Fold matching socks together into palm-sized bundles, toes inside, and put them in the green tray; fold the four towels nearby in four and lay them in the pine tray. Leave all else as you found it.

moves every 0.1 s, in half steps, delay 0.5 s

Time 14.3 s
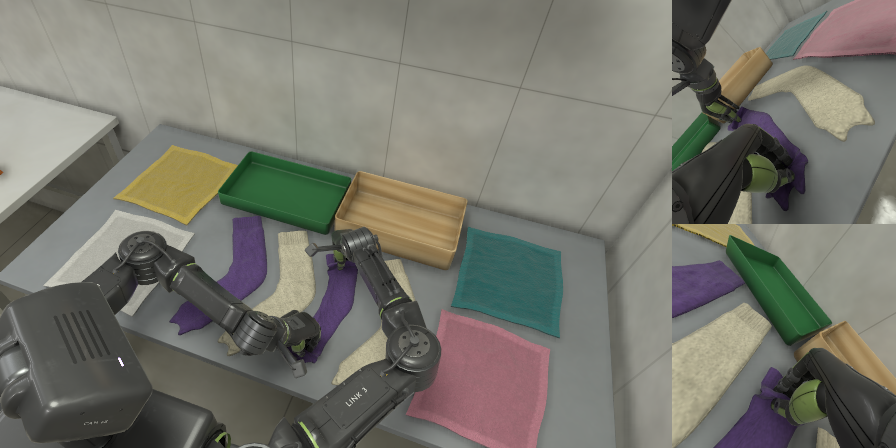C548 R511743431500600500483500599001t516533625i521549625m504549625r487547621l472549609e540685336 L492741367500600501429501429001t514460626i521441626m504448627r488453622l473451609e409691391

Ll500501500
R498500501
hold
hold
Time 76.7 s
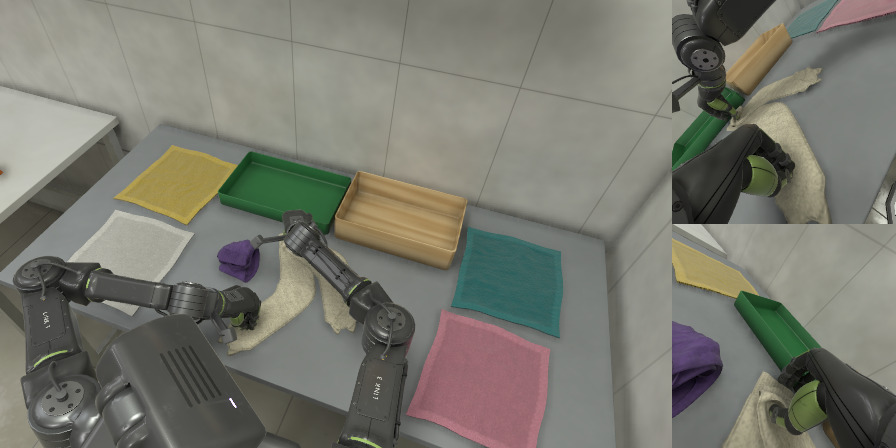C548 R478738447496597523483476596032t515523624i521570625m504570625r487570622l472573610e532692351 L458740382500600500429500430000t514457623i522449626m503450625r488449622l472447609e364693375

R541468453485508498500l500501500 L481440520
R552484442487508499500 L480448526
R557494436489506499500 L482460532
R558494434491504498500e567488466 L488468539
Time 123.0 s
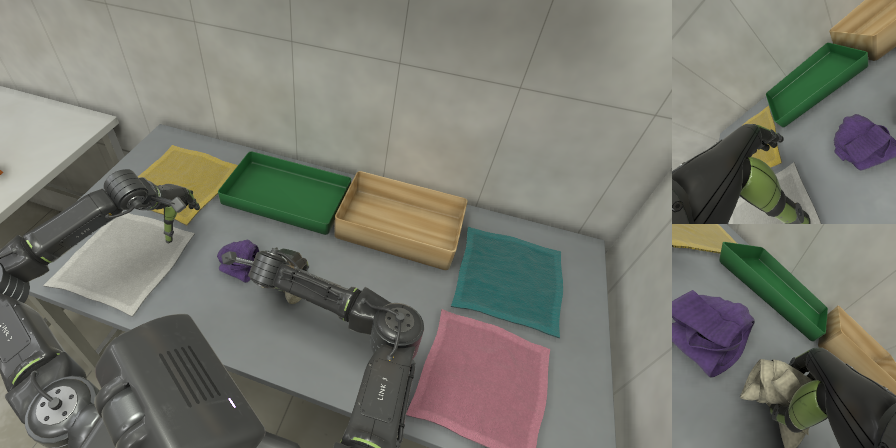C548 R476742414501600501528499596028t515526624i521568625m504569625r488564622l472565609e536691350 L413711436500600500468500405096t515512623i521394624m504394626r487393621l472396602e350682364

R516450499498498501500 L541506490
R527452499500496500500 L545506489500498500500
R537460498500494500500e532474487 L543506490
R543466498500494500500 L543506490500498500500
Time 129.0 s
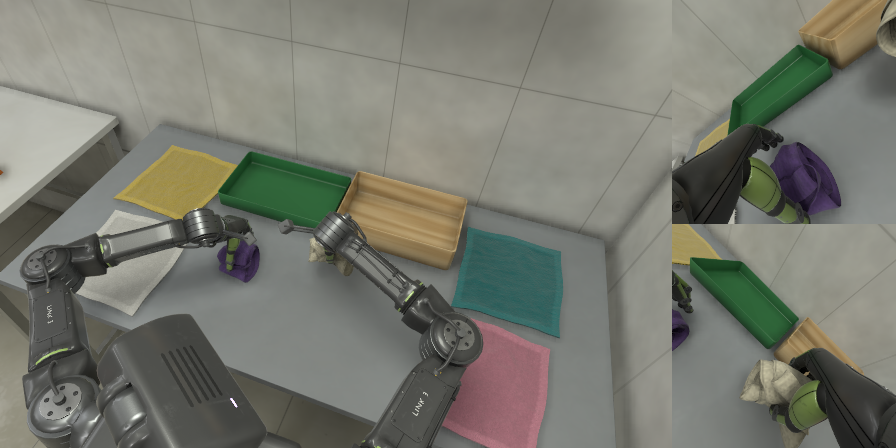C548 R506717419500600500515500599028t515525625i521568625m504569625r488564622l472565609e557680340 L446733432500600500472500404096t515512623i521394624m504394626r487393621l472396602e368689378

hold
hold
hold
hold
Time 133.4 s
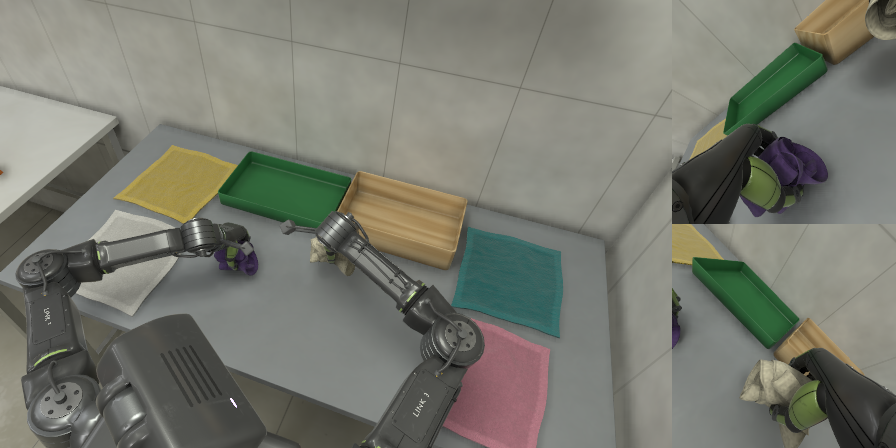C548 R507717419500600500513500599028t515525625i521568625m504569625r488564622l472565609e557680339 L446735429501600501470501405043t520483624i521424626m504424626r487424621l472422610e366690377

R528494496500492500500 L540466509500516500500
R530496498500494500500 L543472513502518499500
R530498498500496500500e516498485 L544476515502518499500
R528498496502496499500 L544484515500516500500
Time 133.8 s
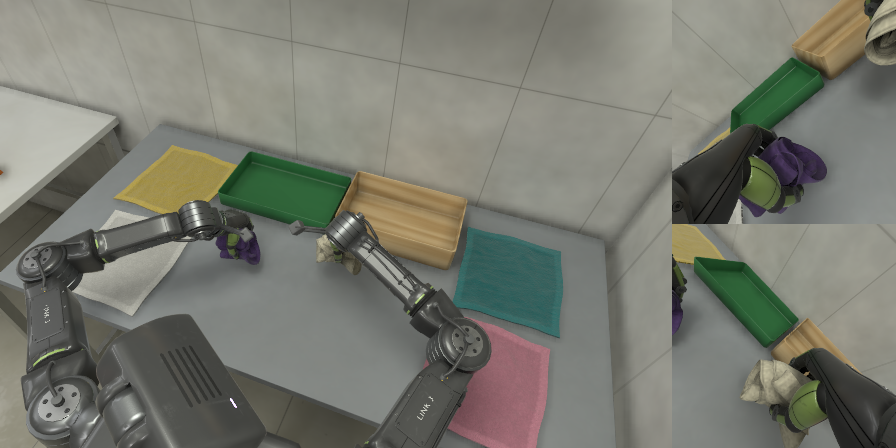C548 R511717419500600500509500600028t515525625i521568625m504569625r488564622l472565609e560681337 L449724430500600499463500407043t520483624i521424626m504424626r487424621l472422610e368686378

R524496497502496499500 L539488514500514500500
R520498498500496500500 L532494512500512500500
R516496498 L526494511502510499500
R510498497 L516496504
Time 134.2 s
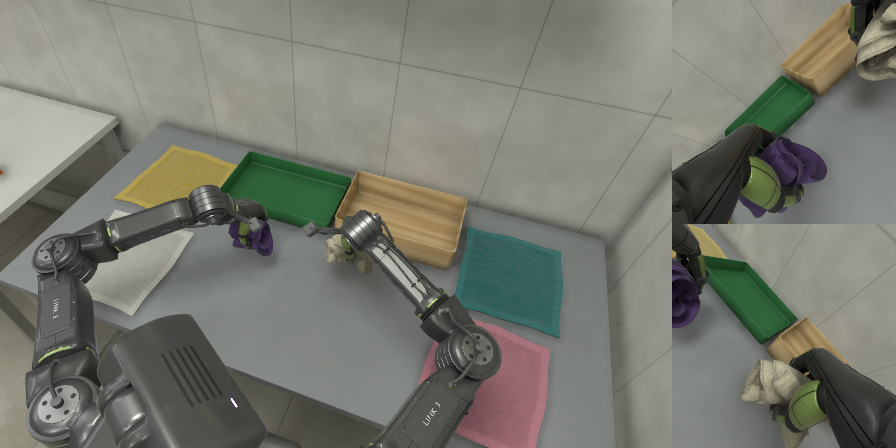C548 R517716419500600500504500600028t515525625i521568625m504569625r488564622l472565609e563681335 L458718433500600500451500413043t520483624i521424626m504424626r487424621l472422610e375683382

hold
hold
hold
hold
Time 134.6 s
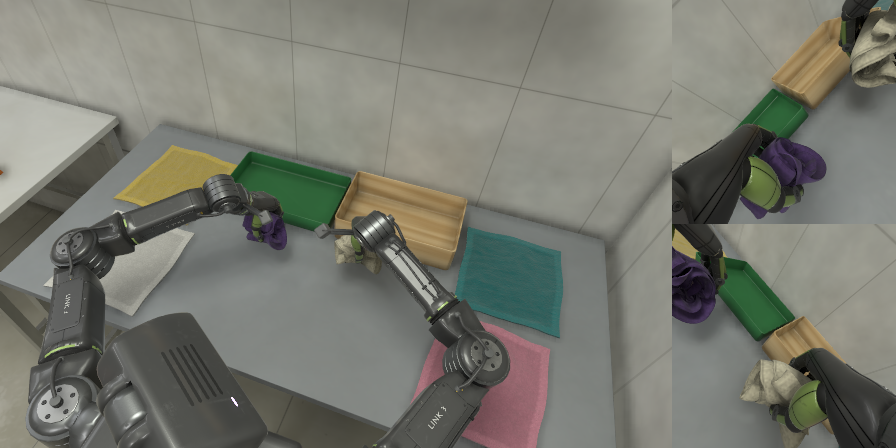C548 R522716419500600500501500600028t515525625i521568625m504569625r488564622l472565609e566681332 L466716436500600500442499418043t520483624i521424626m504424626r487424621l472422610e383682385

hold
L499498498
R498498499
hold
L499498498
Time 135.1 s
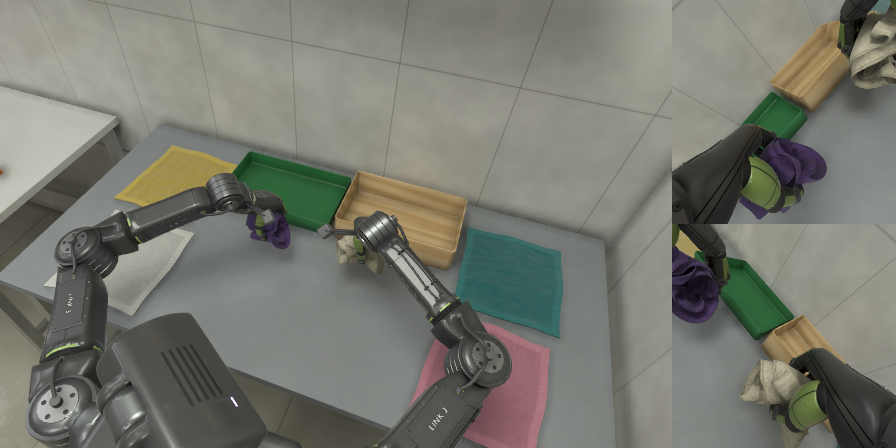C548 R523716419500600500501500600028t515525625i521568625m504569625r488564622l472565609e567681331 L467716437500600500441500419043t520483624i521424626m504424626r487424621l472422610e384682385

hold
L499498498
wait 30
B500501500
B503506500
B509517500
R496498501 B516529500
B521540501
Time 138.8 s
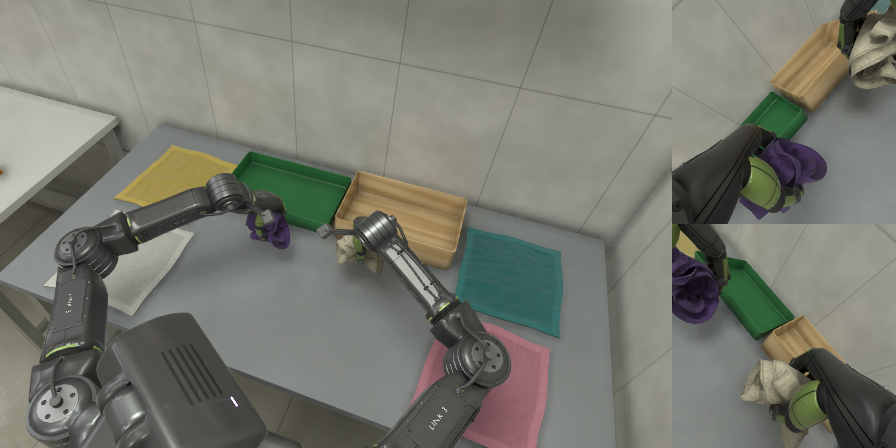C548 R523716419500600500501500600028t515525625i521568625m504569625r488564622l472565609e566681332 L467716437500600500441500419043t520483624i521424626m504424626r487424621l472422610e384682385

B525548501
B528552501
B529554500
L503496495500502500500 B528553500
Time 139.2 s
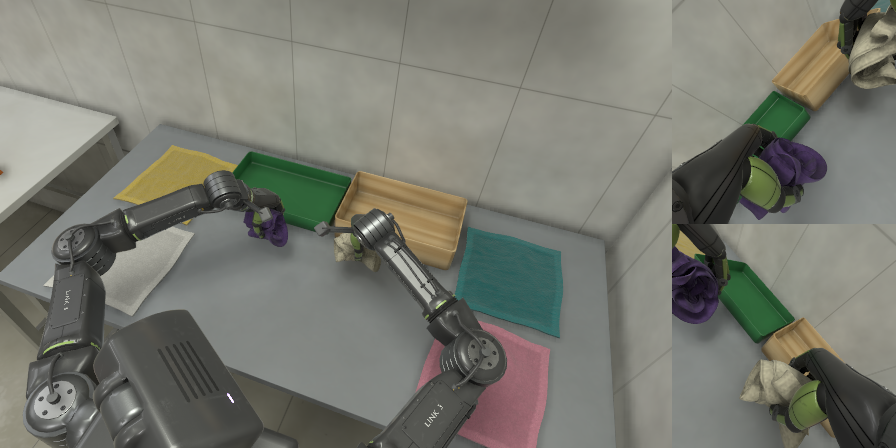C548 R520716421499600501501499600028t515525625i521568625m504569625r488564622l472565609e564681334 L465715440499600501441500419043t520483624i521424626m504424626r487424621l472422610e382682388

B526549501
B522542501
B517533501
B511522500
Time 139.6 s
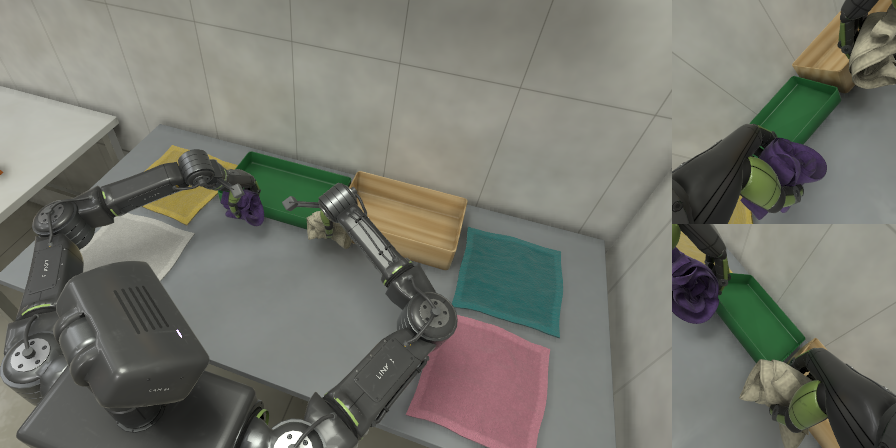C548 R502716440500600500500500600028t515525625i521568625m504569625r488564622l472565609e548681351 L446716458500600500442500419043t520483624i521424626m504424626r487424621l472422610e366682403

B505510500
hold
hold
hold
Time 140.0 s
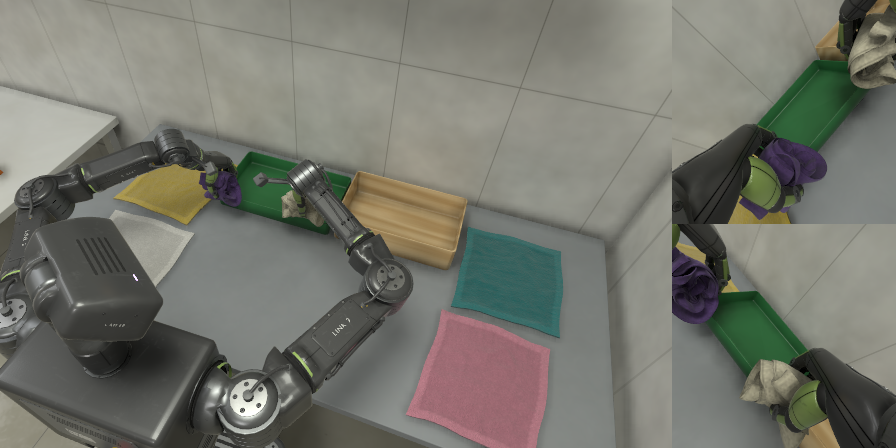C548 R485716457500600500500500600028t515525625i521568625m504569625r488564622l472565609e531681368 L429716475500600499441500419043t520483624i521424626m504424626r487424621l472422610e349682421

hold
hold
hold
L501496498
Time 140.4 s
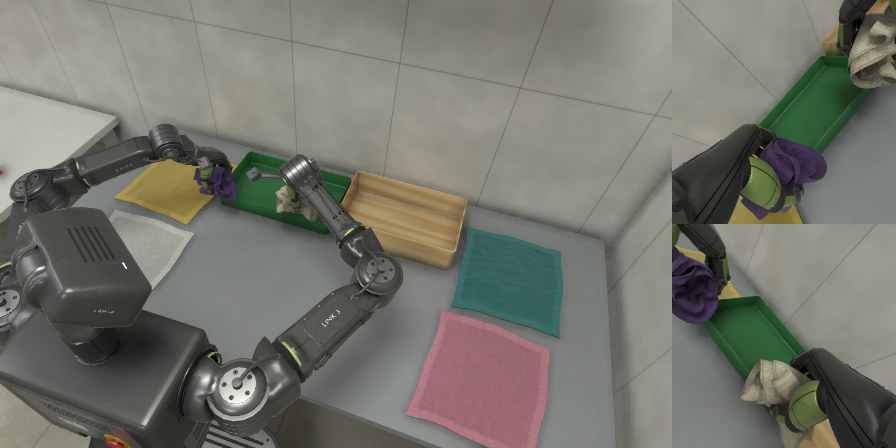C548 R483716459500600500500500600028t515525625i521568625m504569625r488564622l472565609e527681372 L427716477500600500441500419043t520483624i521424626m504424626r487424621l472422610e344682426

hold
hold
hold
hold
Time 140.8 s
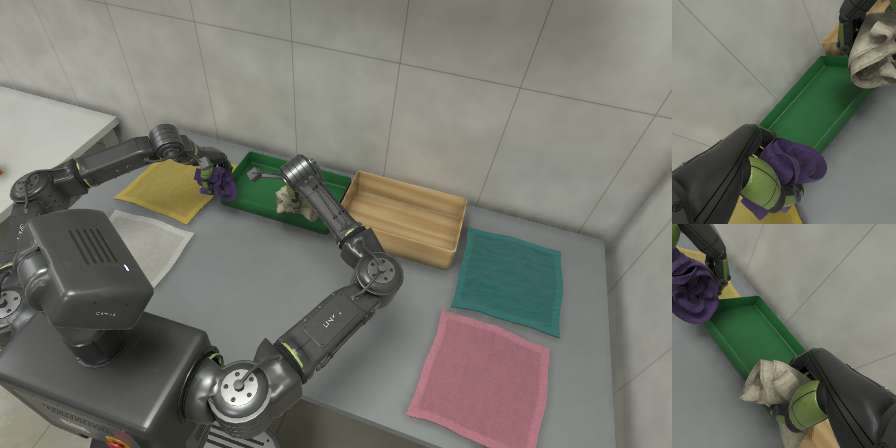C548 R482716460500600500500500600028t515525625i521568625m504569625r488564622l472565609e527681373 L427716478500600500441500419043t520483624i521424626m504424626r487424621l472422610e344682425

hold
hold
hold
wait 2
R504498513 L513498511
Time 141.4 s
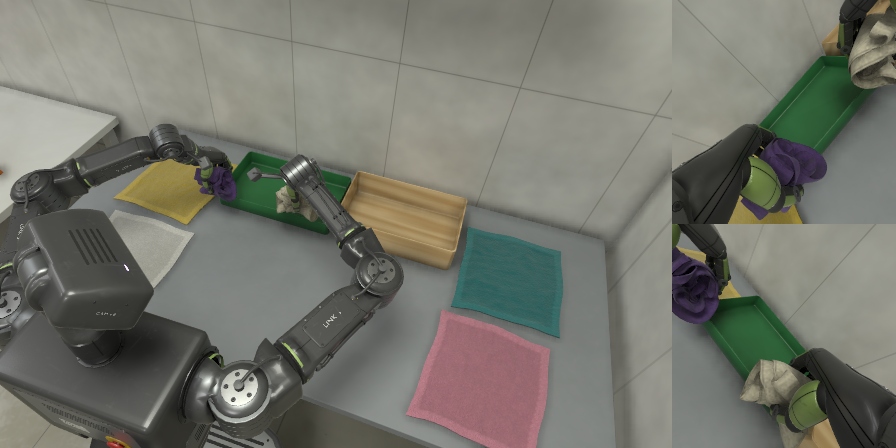C548 R483716460500600500500500600028t515525625i521568625m504569625r488564622l472565609e527681373 L427716478500600500441500419043t520483624i521424626m504424626r487424621l472422610e344682425

R511498530 L528498525
R516502543 L537500535
R516504549 L543502540
R517504551 L545502541
R516506549 L546502543
R516508549 L546506543
R514514548 L545510541
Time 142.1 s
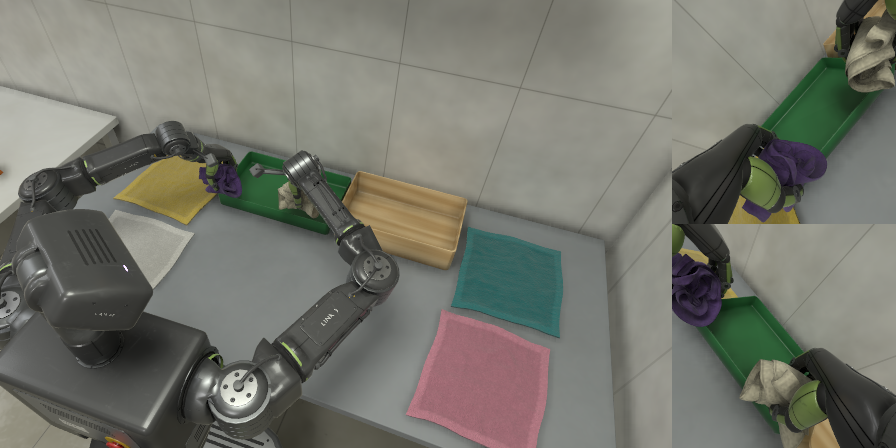C548 R484716464500600500500500600028t515525625i521568625m504569625r488563622l472565609e525681374 L431716481500600499441500419043t520483624i521424626m504424626r487424621l472422610e348682427

R511520547 L544518539
R508528543 L540526537
R503538532 L529538527
R500546521 L517546516
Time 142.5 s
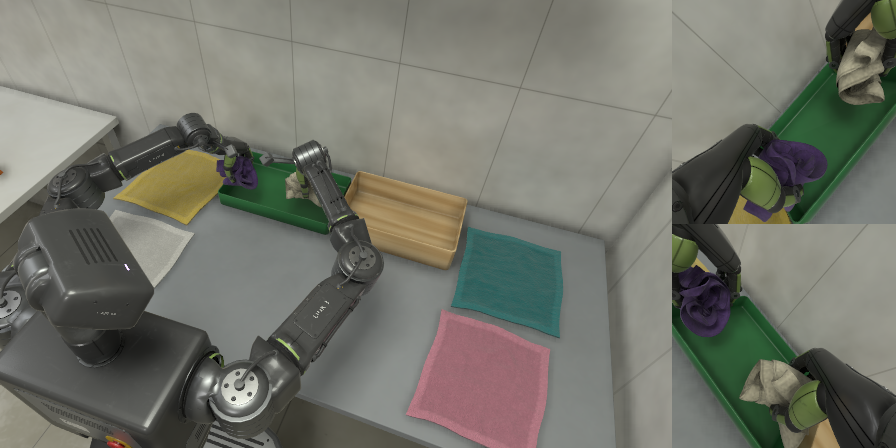C548 R488718476500600499500501600028t515525625i521568625m504569625r488563622l472565609e518682380 L441717491500600499441499419043t520483624i521424626m504424626r487424621l472422610e362682429

R501548510 L507546509
R501544504502502499500 L502544501
R500538500 L499540498
R498532499502500499500 L499534498
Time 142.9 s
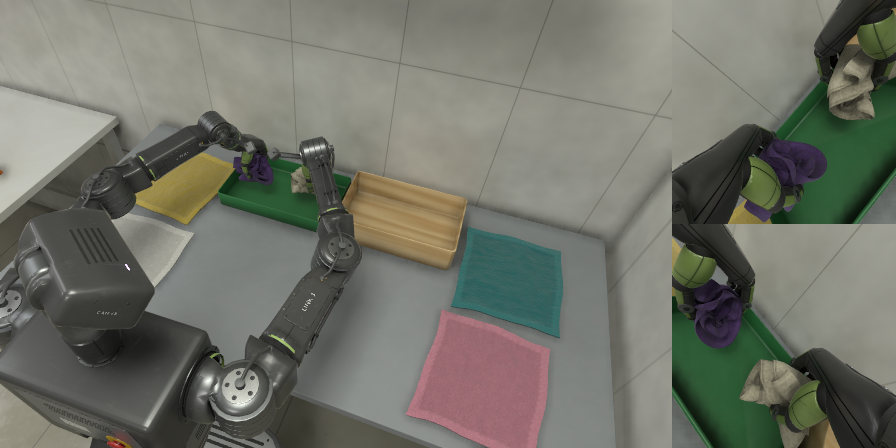C548 R490724486500600499500501600028t515525625i521568625m504569625r488563622l472565609e507683387 L451723500500600499441499419043t520483624i521424626m504424626r487424621l472422610e380682428

R497526497 L499526496502500499500
R499520496 L499518496
L497510497
hold
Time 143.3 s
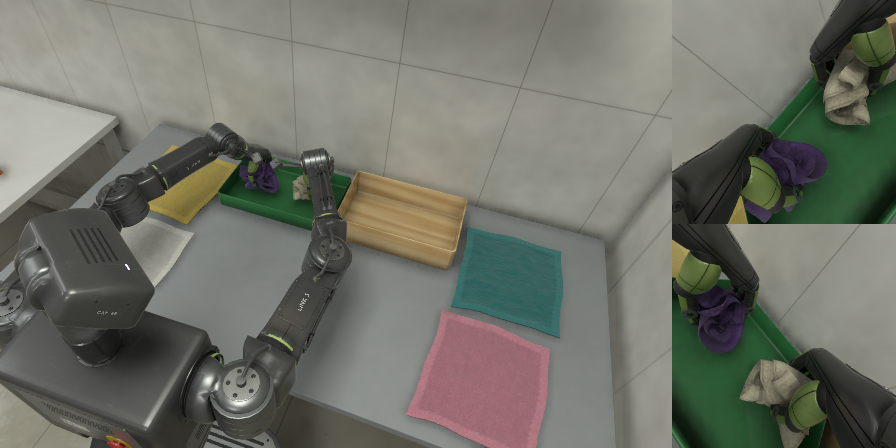C548 R491735489500600500501500600028t515525625i521568625m504569625r488563622l472565609e502688389 L453733502500600499441499419043t520483624i521424626m504424626r487424621l472422610e387687426

R499498496
hold
hold
hold
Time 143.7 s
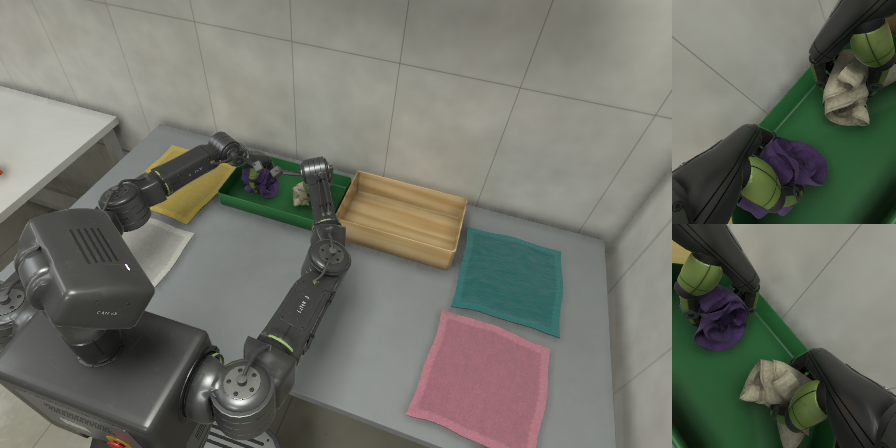C548 R490741489500600500501500600028t515525625i521568625m504569625r488563622l472565609e502692389 L453739503500600500441500419043t520483624i521424626m504424626r487424621l472422610e387690426

hold
L496498495
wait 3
Rt500501500 Lt495506500i500494500m500494500r500493500l500494500
Rt500492501i500509502m500508502r499509502l499509501 Lt493520500i500482500m500483500r500484501l500484498
Rt499475501i500523502m500525502r500521503l499524499 Lt494531498i500475500m500472500r501474501l500477494
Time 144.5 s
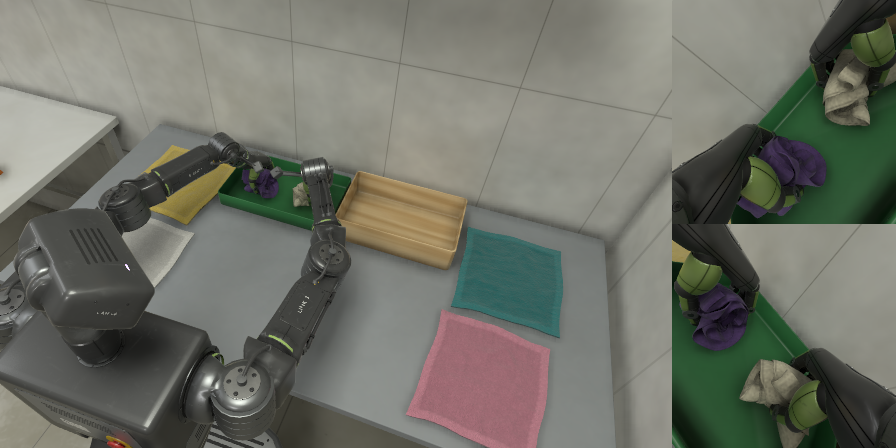C548 R490741489500600500501500600028t515525625i521568625m504569625r488563622l472565609e502692389 L453739502500600500441500419043t520483624i521424626m504424626r487424621l472422610e387691426

Rt500468499i500535499m500532501r500539500l500535494 Lt498524498i500479499r500476500l500482493
Rt500472498i500528497l501526494 L499496496t501513498m500485499l500490495
Rt500483497i500516497m500516498l502515495 Li500494498l500495497
Rt500492498r500509498l501506497 Lt501500500
Rl500504498
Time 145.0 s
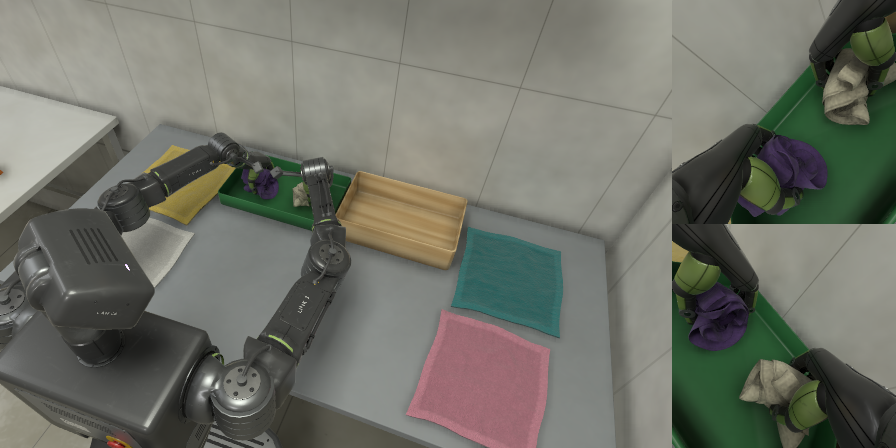C548 R490741489500600500501500600031t515524625i521569626m504570625r487565622l472567610e502692389 L452739502500600500441500419056t516489625i521418626m504418626r487418622l472415610e387691426

hold
hold
hold
hold
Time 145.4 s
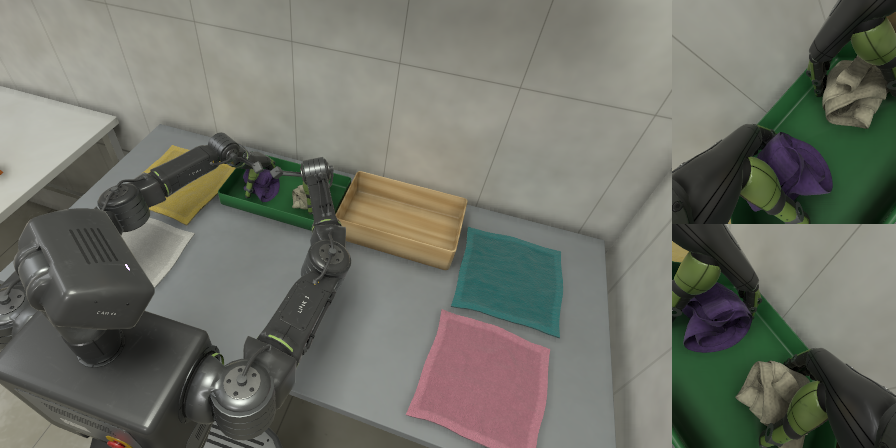C548 R490741489500600500501500600096t515491624i521604625m504602626r487603623l472601604e502692389 L452739502500600500441500419096t515513623i521396625m504394625r487394622l472399604e387691426

hold
hold
hold
hold
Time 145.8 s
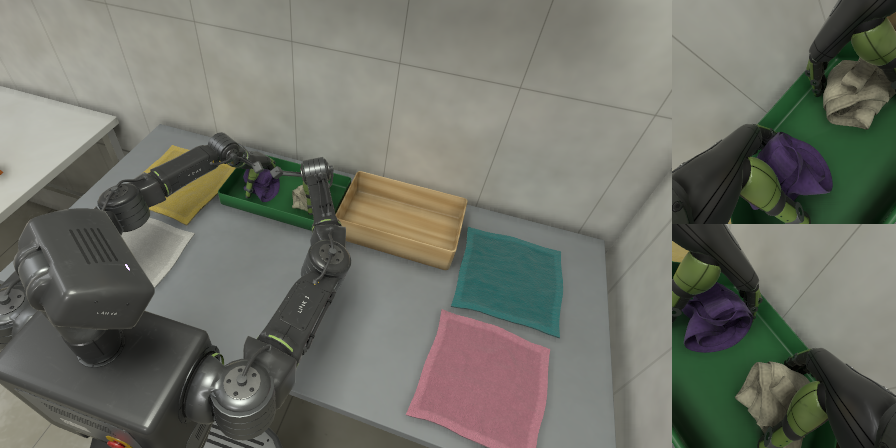C548 R490741489500600500501500600096t515488623i521605624m504606625r487607622l472604602e502692389 L452739502500600500441500419096t515512623i521394624m504394625r487394622l472398603e387691426

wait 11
R499482496e499484502 L499484496
R499466496 L497468497500498500500e502476501
R499450496500502500500 L497452497500496500500e504472501
R500444492 L496444495e502472501
R502432491500504500500 L496436493500496500500
R502426487500508500500 L491428492500492500500
R504420472500512500500 L483426478500488500500
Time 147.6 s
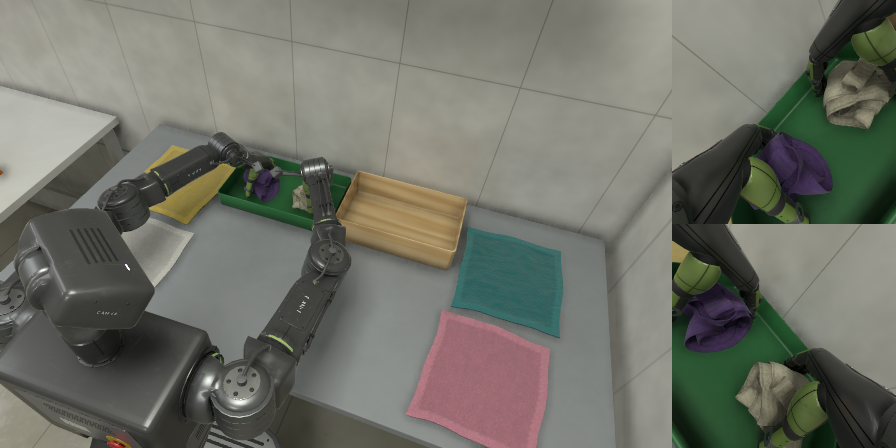C548 R490740489500600500501500600096t515488623i521605624m504606625r487607622l472604602e502691389 L452738502500600500441500419096t515512623i521394624m504394625r487394622l472398603e387690426

R508424454500516500500 L471428465500484500500
R505438438500518500500 L466442447500484500500
R498456426498518501500 L464458433500484500500
R491478417498516501500 L464478423498486501500
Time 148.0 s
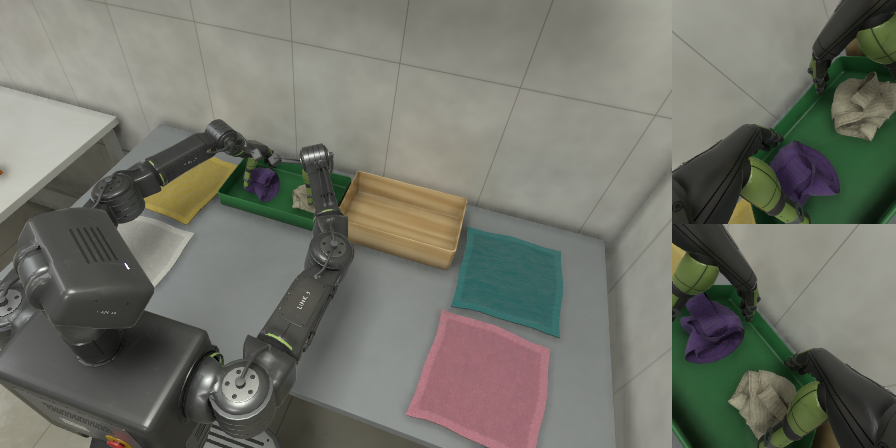C548 R491728488500600500503500600096t515488623i521605624m504606625r487607622l472604602e504685388 L452727502500600500443500418096t515512623i521394624m504394625r487394622l472398603e385683427

R484494413498512501500e554496456 L466492416498488501500
R481502412498508501500 L469500413498490501500
R479502410498508501500 L469500413498492501500
R476502415498508501500 L473498418498494501500
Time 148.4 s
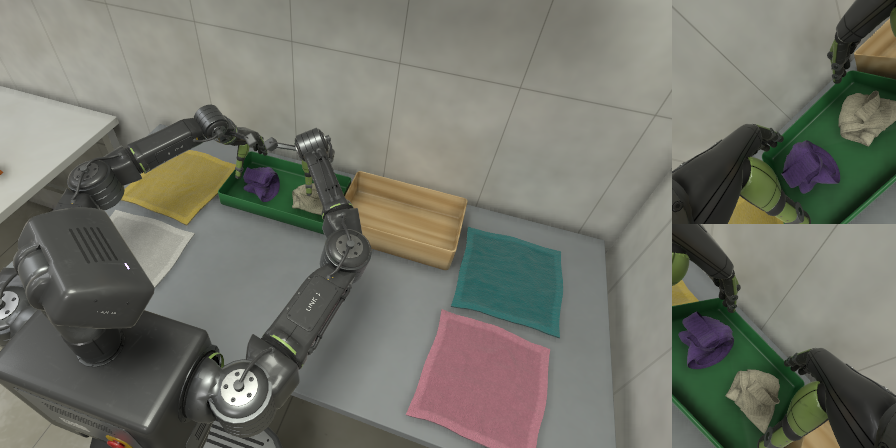C548 R492713480500600501514499599096t515488623i521605624m504606625r487607622l472604602e513678383 L447712495500600500452501412096t515512623i521394624m504394625r487394622l472398603e373675428

R476504422498506501500 L474498424498494501500
R478504429498504501500 L478498429498494501500
R479504435498504501500e515496481 L480498437498494501500
R481504441498504501500e512494484 L484498444
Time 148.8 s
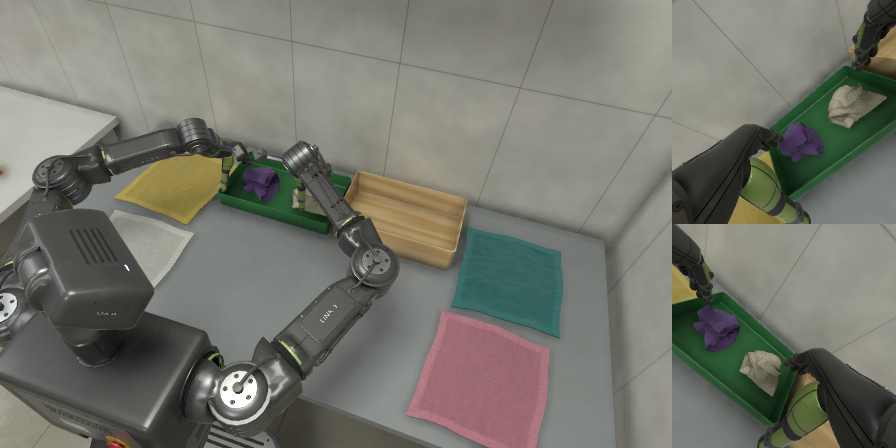C548 R489710461500600501524499597096t515488623i521605624m504606625r487607622l472604602e525676373 L439710478500600501461501408096t515512623i521394624m504394625r487394622l472398603e357672427

R484502451498504501500 L486498452498498501500
R490502472 L492498471
R495500491 L497498488
R499500498
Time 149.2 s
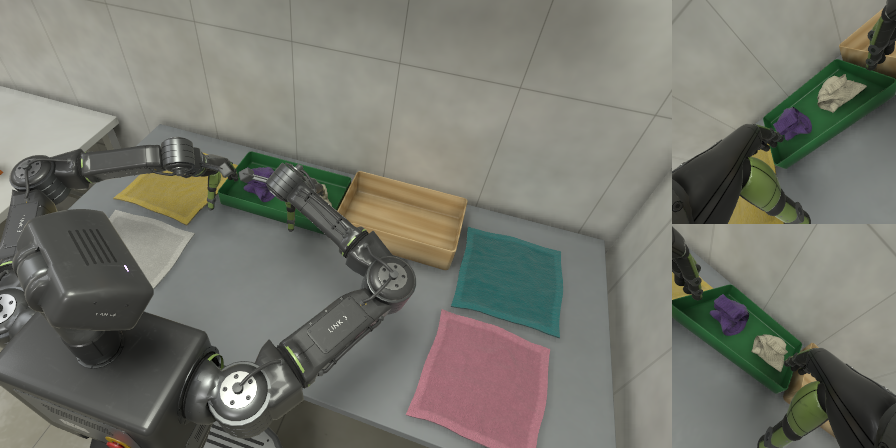C548 R484710445500600501529499596096t515488623i521605624m504606625r487607622l472604602e532677367 L433710461500600501466501406096t515512623i521394624m504394625r487394622l472398603e348671426

R499498498
hold
L499498498
hold
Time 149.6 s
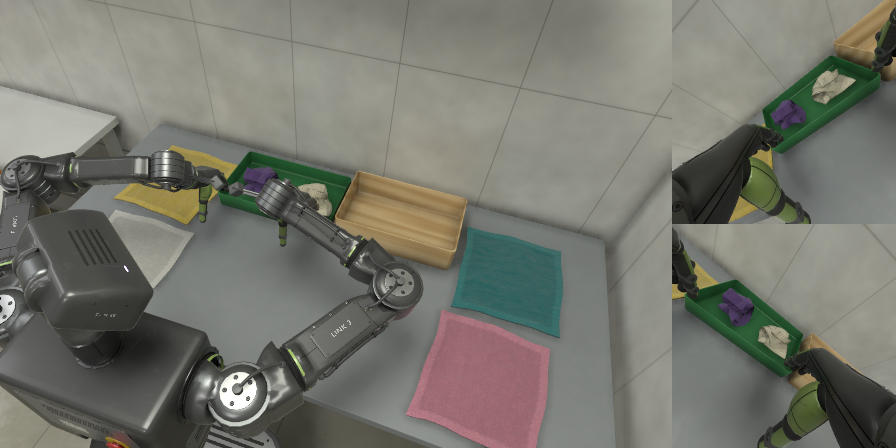C548 R481711435500600501532499595096t515488623i521605624m504606625r487607622l472604602e534676364 L430710452500600500468500405096t515512623i521394624m504394625r487394622l472398603e345671425

L500498500
hold
hold
hold
hold
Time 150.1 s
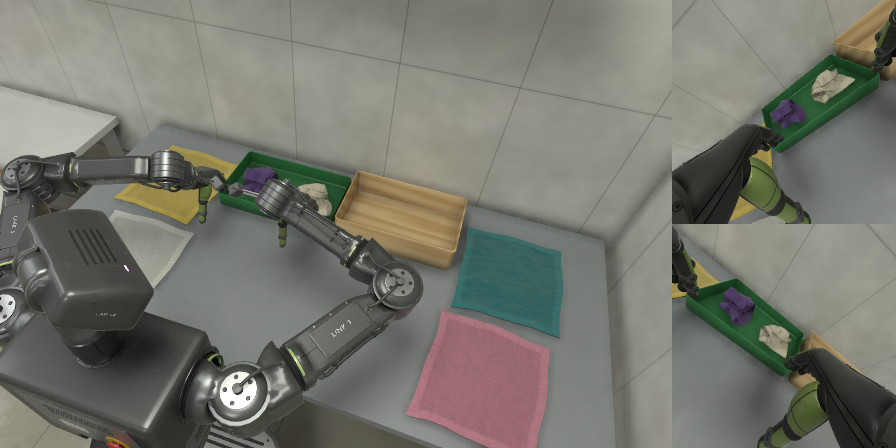C548 R481711434500600500531500595096t515488623i521605624m504606625r487607622l472604602e534676364 L430710451500600500468500405096t515512623i521394624m504394625r487394622l472398603e345670425

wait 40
B499506500
B497515500
B496526500
R489496499499500498500 B494537500
L492500500 B492546500
B491553500
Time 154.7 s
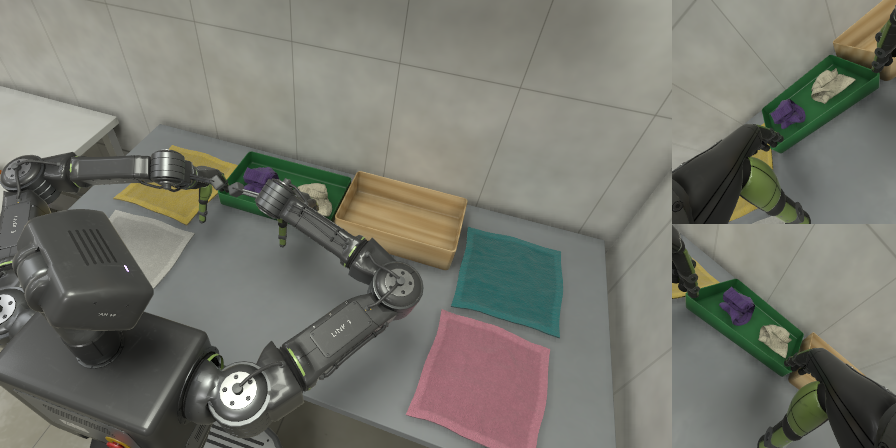C548 R481711435500600500531500595096t515488623i521605624m504606625r487607622l472604602e534676364 L430710452500600500468500405096t515512623i521394624m504394625r487394622l472398603e345670425

B491558500
B490562500
B489563500
B489563500
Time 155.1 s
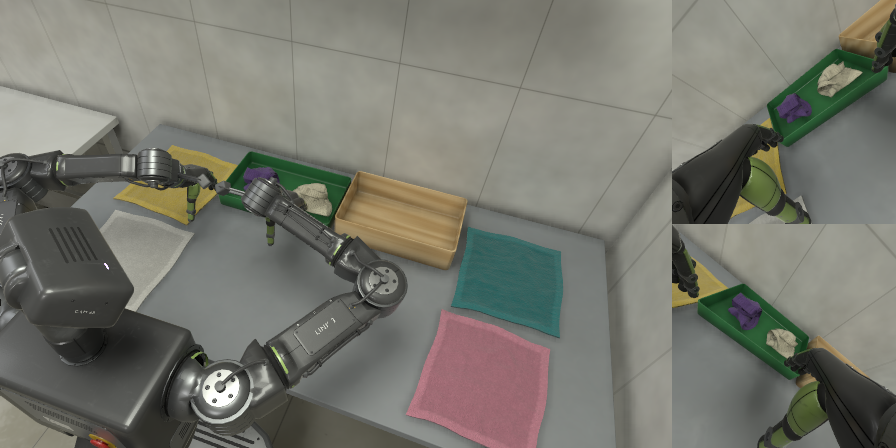C548 R471711436500600500531500595096t515488623i521605624m504606625r487607622l472604602e523676366 L420710453500600500468500405096t515512623i521394624m504394625r487394622l472398603e334671426

B490561501
B491558501
B492552500
B493543500
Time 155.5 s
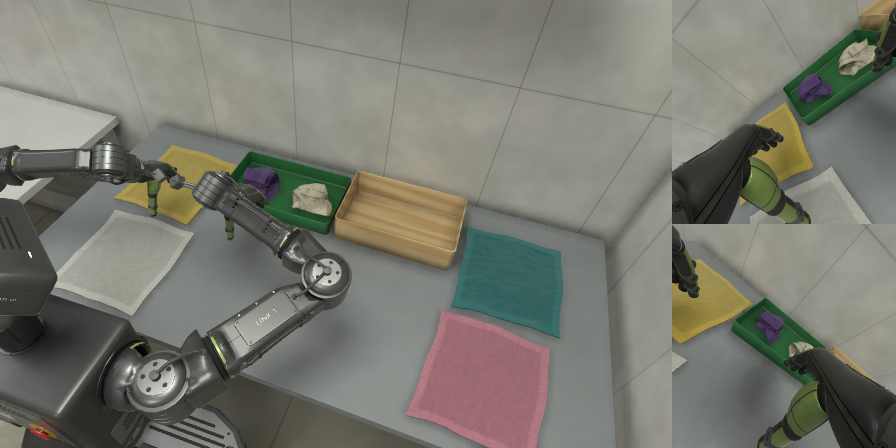C548 R446711440500600500531500595096t515488623i521605624m504606625r487607622l472604602e498676369 L395710457500600500468500405096t515512623i521394624m504394625r487394622l472398603e310671430

B494534500
B495525500
L505496496 B497514500
hold
